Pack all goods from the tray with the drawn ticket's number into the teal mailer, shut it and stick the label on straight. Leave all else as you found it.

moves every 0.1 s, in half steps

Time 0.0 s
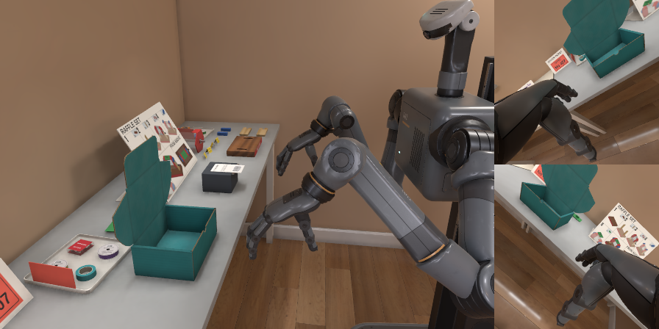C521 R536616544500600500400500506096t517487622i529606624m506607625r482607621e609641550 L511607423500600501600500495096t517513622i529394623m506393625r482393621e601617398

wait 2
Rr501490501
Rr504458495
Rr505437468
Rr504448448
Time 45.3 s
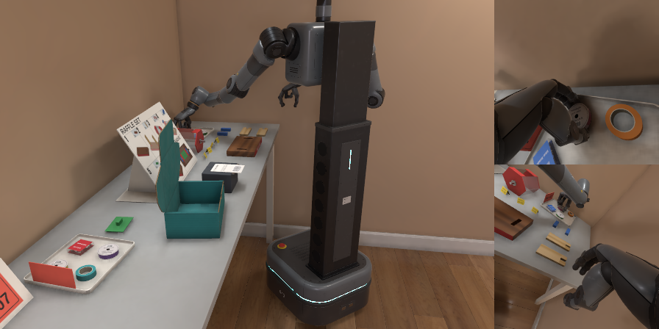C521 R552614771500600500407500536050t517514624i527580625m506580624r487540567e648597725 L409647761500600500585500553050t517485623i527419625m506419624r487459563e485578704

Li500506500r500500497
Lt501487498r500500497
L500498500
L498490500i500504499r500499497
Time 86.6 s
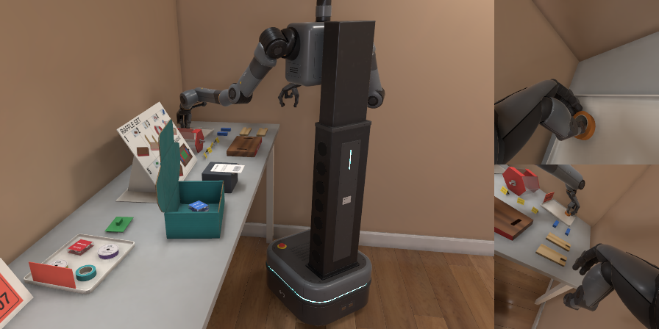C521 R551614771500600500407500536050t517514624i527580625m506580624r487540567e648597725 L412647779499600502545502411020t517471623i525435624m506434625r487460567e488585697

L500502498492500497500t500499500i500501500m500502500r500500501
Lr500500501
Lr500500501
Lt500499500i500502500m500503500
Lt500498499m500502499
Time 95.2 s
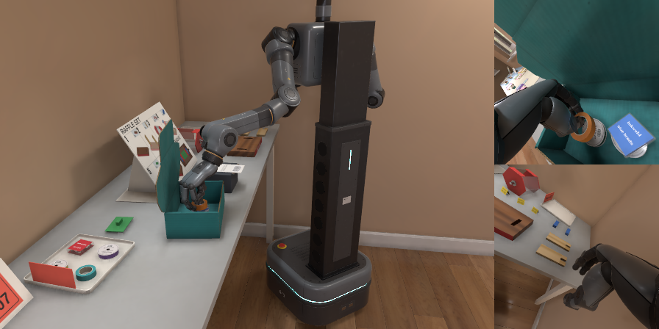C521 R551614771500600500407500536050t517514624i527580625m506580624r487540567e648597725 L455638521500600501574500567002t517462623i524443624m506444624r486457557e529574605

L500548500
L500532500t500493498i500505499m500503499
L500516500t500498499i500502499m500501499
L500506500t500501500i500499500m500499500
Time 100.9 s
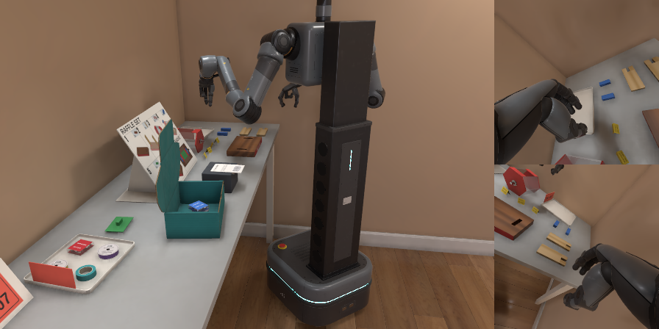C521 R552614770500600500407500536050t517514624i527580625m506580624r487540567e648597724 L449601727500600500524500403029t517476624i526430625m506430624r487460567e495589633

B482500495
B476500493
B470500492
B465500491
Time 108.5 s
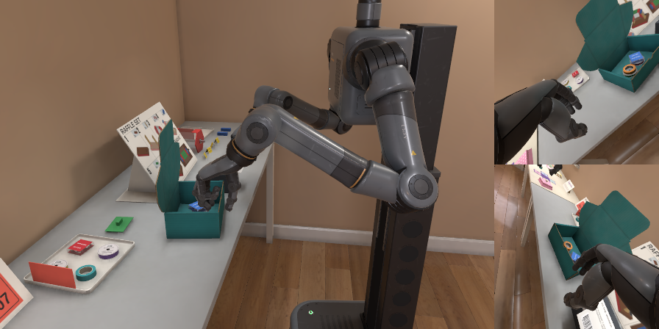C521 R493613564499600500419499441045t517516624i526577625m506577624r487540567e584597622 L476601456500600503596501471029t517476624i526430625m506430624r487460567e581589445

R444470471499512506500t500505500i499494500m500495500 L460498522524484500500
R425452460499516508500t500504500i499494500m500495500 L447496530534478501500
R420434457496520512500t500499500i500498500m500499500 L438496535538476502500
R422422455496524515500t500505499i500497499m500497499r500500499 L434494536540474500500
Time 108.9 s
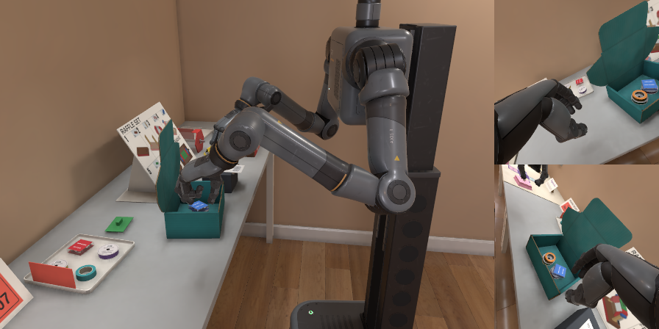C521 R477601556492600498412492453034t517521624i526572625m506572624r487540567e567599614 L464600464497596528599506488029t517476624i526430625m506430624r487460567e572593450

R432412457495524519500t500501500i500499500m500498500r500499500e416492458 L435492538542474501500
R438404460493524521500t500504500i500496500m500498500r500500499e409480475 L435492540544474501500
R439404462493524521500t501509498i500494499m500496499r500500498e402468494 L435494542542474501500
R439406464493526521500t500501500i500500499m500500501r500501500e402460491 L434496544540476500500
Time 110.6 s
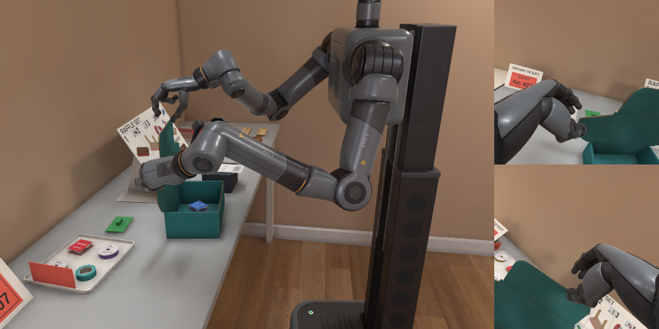C521 R435567537459591501409459501030t517524623i526570625m506570625r487540567e520577602 L437597484481564574597500524029t517476624i526430625m506430624r487460567e554598467

hold
hold
R500514500498502500500t500502500i500499500m500498499 L500498500
R502530500498504500500t501507499i500497500m500496499r500500499
R502542500t500504500i500496500m500496500r500500501
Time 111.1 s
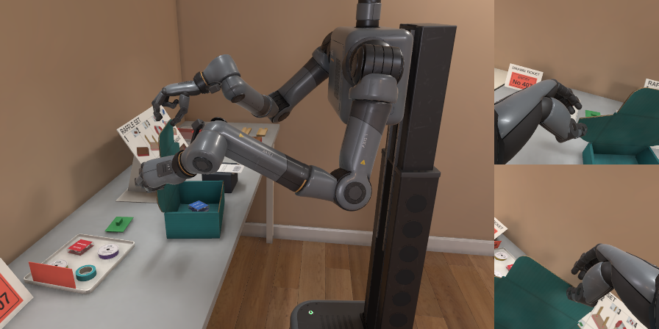C521 R436571537459591501409459503024t517527623i525568625m506567624r487540566e521579602 L437596484481564574597500524029t517476624i526430625m506430624r487460567e554598467

R500546500t500506499i500497499m500497499r500500499
R500546500t500499500i500498500m500499500r500500501
R500538500t500502500i500496500m500496500
R502526500t500501501i500497501
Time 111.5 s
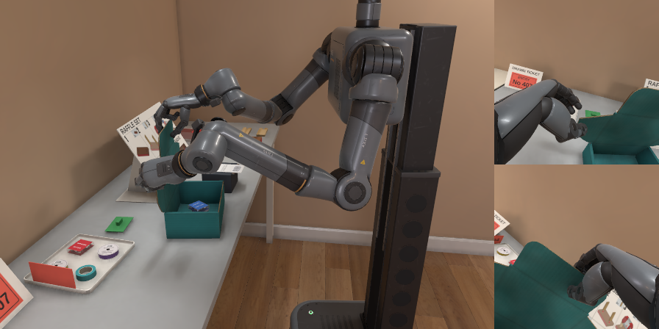C521 R435580537459591501409459503018t517529623i525564624m506564624r487540567e525582603 L437596484481564574597500524029t517476624i526430625m506430624r487460567e554598467

R502512500i500496500m500496500
Rt500503500i500495500m500496500
Rt500504500i500495500m500496500
Rt500505500
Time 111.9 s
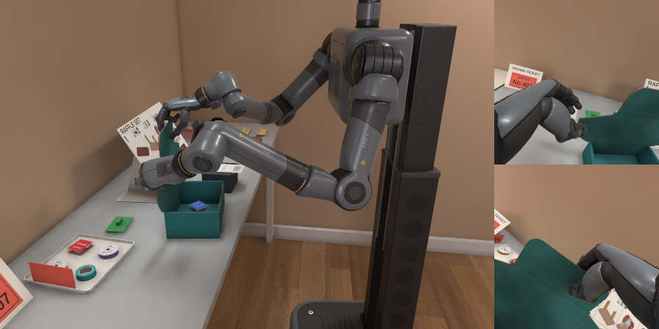C521 R436581537459591501409459503009t517533623i525559625m506559624r487540567e525582604 L437596484481564574597500524029t517476624i526430625m506430624r487460567e554598467

Rt500502500m500499500r500500499
Rt501510497i500494498m500495498r500500498
Rt501514495i499492497m500493497r500500497
Rt502520492i499489496m500490496r500500497
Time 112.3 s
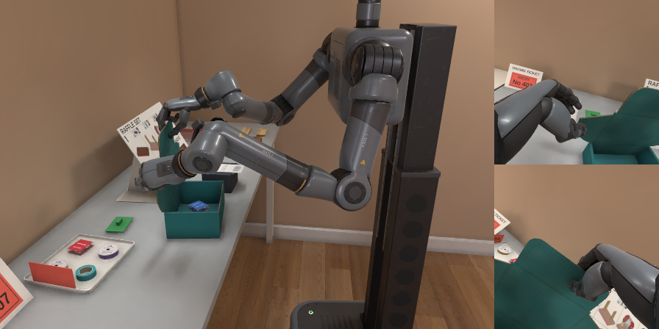C521 R436581537460591501409459503000t517539622i524555624m506556623r487540565e525582604 L437596484481564574597500524029t517476624i526430625m506430624r487460567e554598467

Rt502521491i499489495m500490495r500500497
R502500498499502504500i499489496m500491496r500500497
R504504499498502510500m500491496r500500497
R510508500500500522500r500500497e516510525
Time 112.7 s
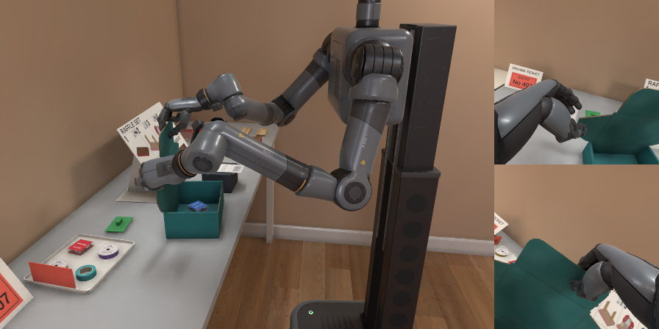C521 R436581537455589501411455504000t517540622i524554624m506555623r487540561e526583604 L437596484481564574597500524029t517476624i526430625m506430624r487460567e554598467

R516510501502500537500t503519492m500490495r500500497
R520514501501500545500
R522518501500500549500i499489495r500501498
R524522500502500551500
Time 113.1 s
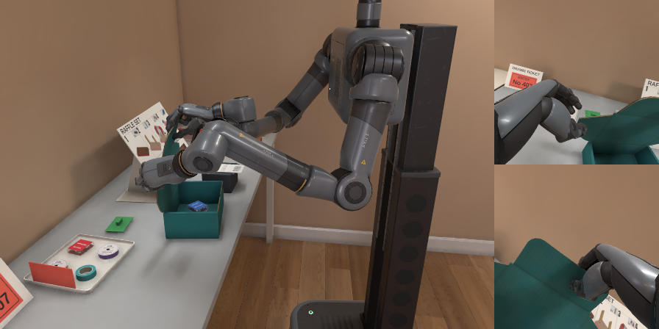C521 R440582537428569502431428503000t517540622i524555624m506555623r487541558e533587611 L437596484481564574597500524029t517476624i526430625m506430624r487460567e554598467

R522524500502500551500e520506529
R520528501502500551500t504519492r500501499e506498523
R518530501502500551500
R516532501502500549500
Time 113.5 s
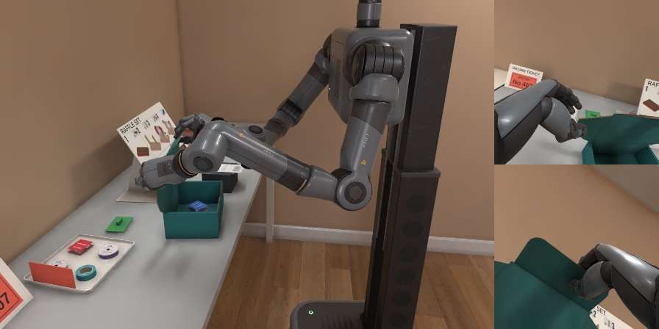C521 R445585536407538503462407502000t517541622i524555624m506556623r487542557e535587615 L437596484481564574597500524029t517476624i526430625m506430624r487460567e554598467

R514532500503500547500
R512534500501500543500
R510534500502500539500
R506532499501500533500
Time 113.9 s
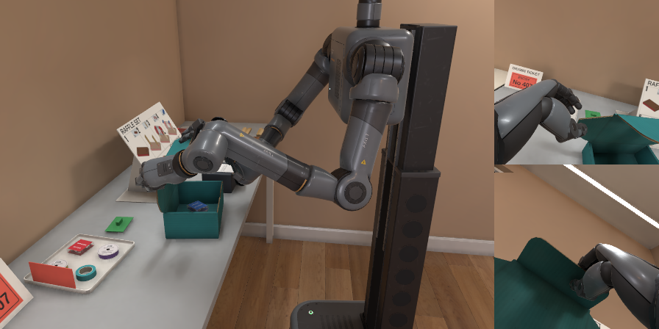C521 R448589536400507504493400501000t517541622i524555624m506556624r487542557e533587612 L437596484481564574597500524029t517476624i526430625m506430624r487460567e554598467

R506532499500500524500
R504530499
R502526500
R500524500501500494500
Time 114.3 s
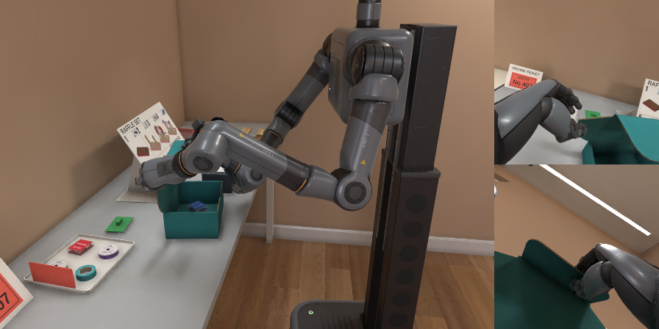C521 R449594536400499503501400501000t517541622i524555624m506555623r487542557e533588608 L437596484481564574597500524029t517476624i526430625m506430624r487460567e554598467

R498524500501500492500
R496520499500500490500
R496512499500500488500
R496496499501500484500
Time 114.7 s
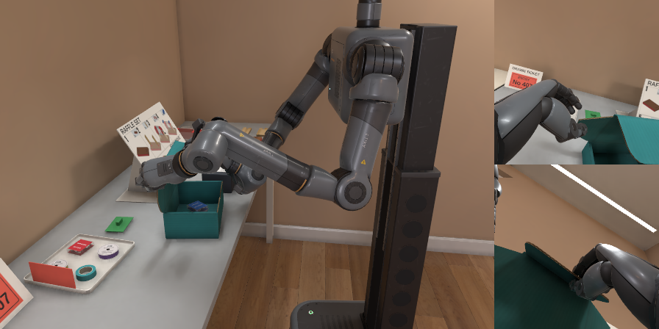C521 R449596536400506503494400501000t517540622i524555624m506555623r487542557e534588609 L437596484481564574597500524029t517476624i526430625m506430624r487460567e554598467

R496482499501500480500t502515494i499491497m500492497
R496474499500500478500t501505498i500497499m500498499
R494470499498500475500t500499500i500501500m500501500
R492470501498500471500t500499500i500502500m500502500e505498521 L500500500
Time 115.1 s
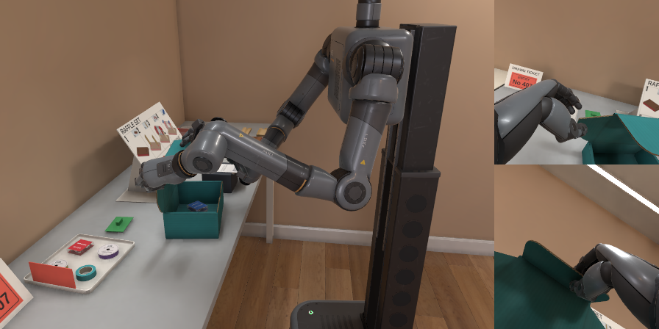C521 R448590536403523503477403502001t517538622i524555624m506556623r487542557e536588613 L437596484481564574597500524029t517476624i526430625m506430624r487460567e554598467

R492472501501500470500t500498500i500502500m500502500
R494476501500498474500t500498500i500503500m500503500
R496480499500500478500t500494500i501506500m500506500r500499501
R500478500499500480500t500488501i501512501m500512501r500499505
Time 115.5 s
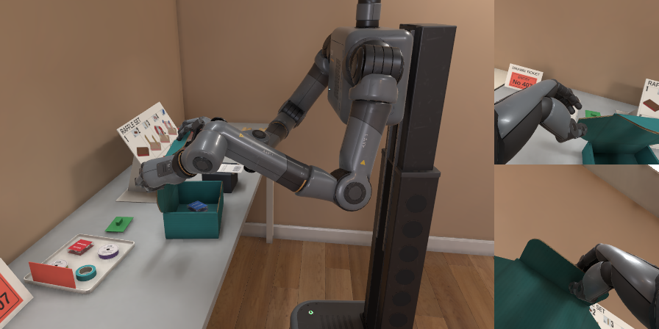C521 R447586536409542503458409502010t517534622i525560624m506561623r487542558e537589616 L437596484481564574597500524029t517476624i526430625m506430624r487460567e554598467

R508474499499500482500t500489501r500499505
R522470500500500486500t500492501r500499506
R534464501500500490500t500496500i500503500r500499505
R537464510494500489500
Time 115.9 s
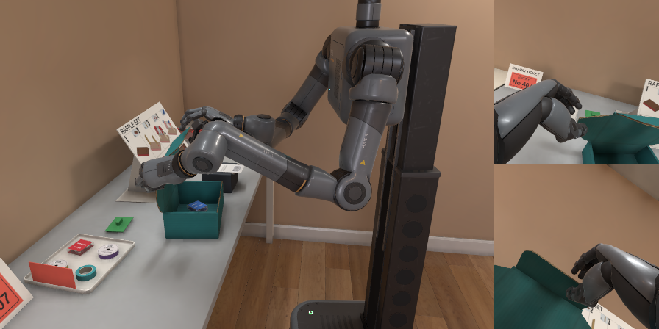C521 R452580536414551502449414502028t517525623i526570625m506569624r487540565e540590616 L437596484481564574597500524029t517476624i526430625m506430624r487460567e554598467

R537468520488498484500r500500502
R532484543475494476500r500500501e538504539
R524502567465492468500e554500557
R522510580457492463500e564496567
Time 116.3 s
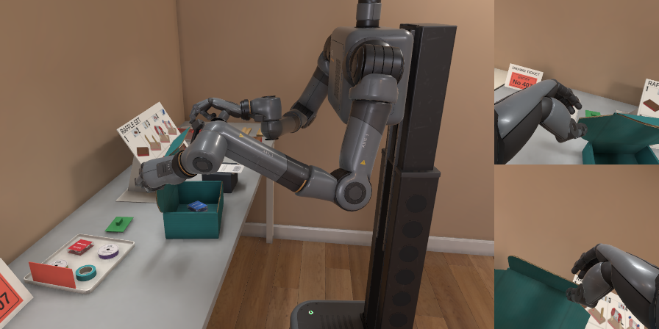C521 R459578546427566486432428516029t517524623i526570625m506570624r487540566e548591624 L437596484481564574597500524029t517476624i526430625m506430624r487460567e554598467

R519514582455492463500
R511518581455490463500
R496524576457490463500
R462536571459490463500
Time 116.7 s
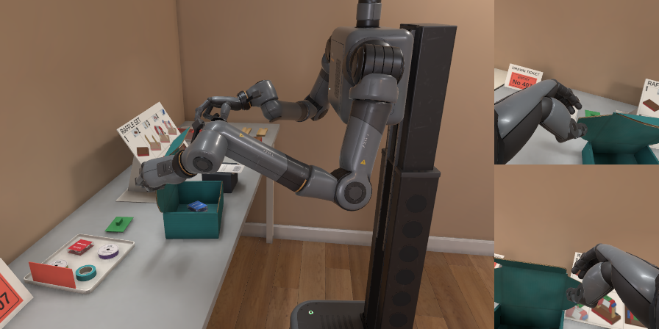C521 R461583562449574457414458528029t517524623i526570625m506570624r487540566e562587638 L437596484481564574597500524029t517476624i526430625m506430624r487460567e554598467

R430550568459492463500e492460547
R412558567457492463500
R413556565459492465500
R426546555466494470500
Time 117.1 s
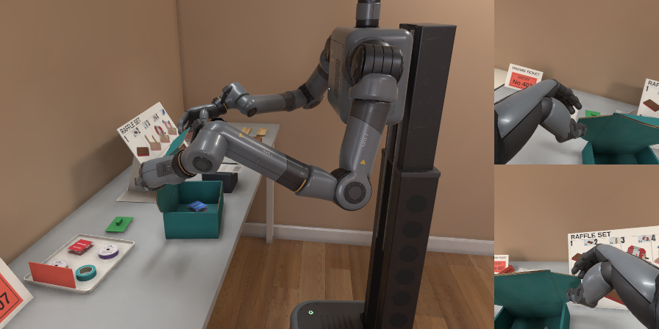C521 R444594575472568432405491530029t517524623i526570625m506570624r487540566e558578648 L437596484481564574597500525029t517476624i526430625m506430624r487460567e554598467

R449532539477496480500
R473518520489498490500
hold
R500500500
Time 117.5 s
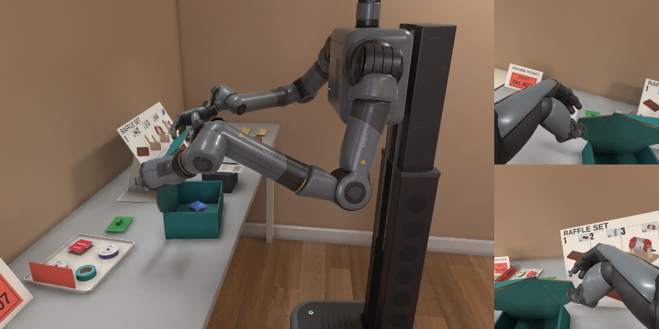C521 R439597579478564426404500529029t517524623i526570625m506570624r487540566e553573650 L437596484481564574597500524029t517476624i526430625m506430624r487460567e554598467

hold
Rt500498500i500501500m500502500 L500500502t500501500i500499500m500499500
R497506493 L499506506
R494512485t500502500i500497500m500498500 L496512514t500498500i500503500m500503500
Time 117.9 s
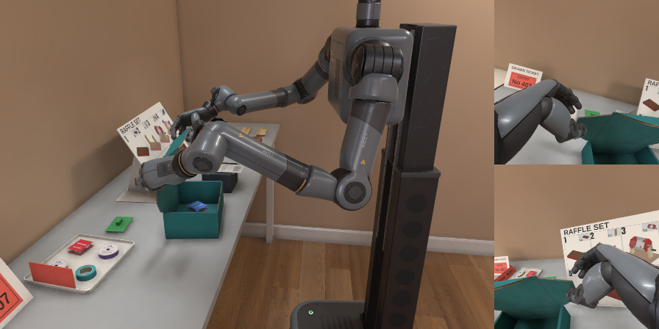C521 R439598578478564427404500529032t517523623i526571625m506571624r487540566e553574650 L437597485481564574597500524031t517477624i526429625m506429624r487460567e555598468

R490518474500498498500i500498500m500499500 L493520521t500495499i500503499m500501500
R487524470t500508499i500496499m500497499r500500498 L490524525t501490498i500505499m500503499r500500498
R487526468t500499500i500499500m500501500r500500501 L491526529t500499500i500502500m500501500r500500499e504502503
R489524470500498500500t500503500i500497500m500498500r500501500 L491524529t500497500i500503500m500502500r500500499e504502501
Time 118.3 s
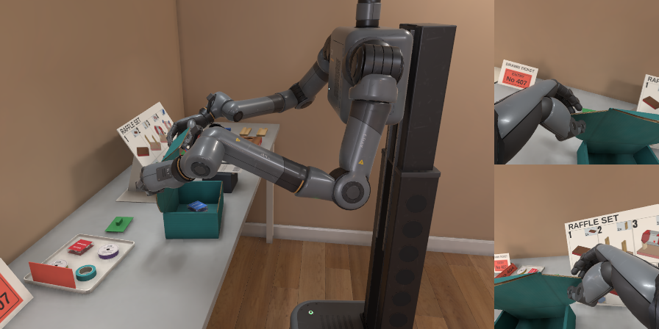C521 R436603572479564426404501528025t517527623i525567624m506569624r487540566e549577645 L435602491481564574597500524021t517471623i525434625m506432624r487460566e555598470

R491516478t500499501i500500501m500500501r500500501 L495518519t500502501i500501500r500500501
R494508487t500502501i500498500m500496501 L496510512
R499506494t500501500m500499500 L499504506t500494498i500504499m500503499r500500499
Rt501509498i500494499m500496499r500500498 Lt499500500i500499500m500499500r500500501
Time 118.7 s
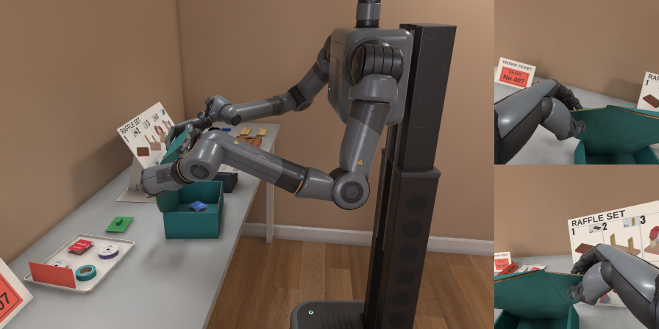C521 R435605569479564426404501527021t517528623i525565625m506567624r487540566e547579642 L434604493481564574597500524016t517468623i525437624m506434624r487460566e555599470

Rt500502500i500499500m500499500r500500501 Lt500495499i500502500m500502500r500500499
R500498500t500505499i500498499m500497499r500500499 Lt500502501i500500501m500501501r500500501
Rt499498501i500499501m500499501r500500501 Lt500500501i500502501m500504501
Rt499500500i500499500m500499500 Lt501500500i500501500m500501500
Rt500505498i500497499m500497499r500500499 Lt501492498i500504498m500503498r500500498
